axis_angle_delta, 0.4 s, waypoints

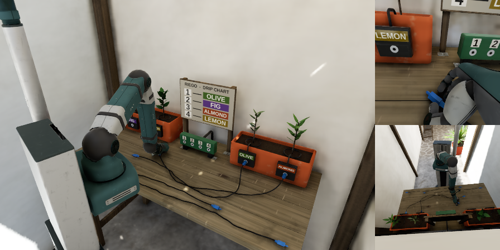R 497 330 7, 4 59 -81, 100 -9 -1, 15, tips 17 26 106, 18 68 107, 6 44 74. Base. Camera -192 -739 847, 58 67 -46, 75 -66 -1

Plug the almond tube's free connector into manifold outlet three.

position: 0.1 0.2 -1.3; rotation: -0.18 -0.74 -0.65 0.3; gripper: 1.5; thumb: 0.0 0.2 0.0; index: 0.0 -0.2 0.0; middle: 0.0 0.0 0.0
base: 0.0 0.0 0.0
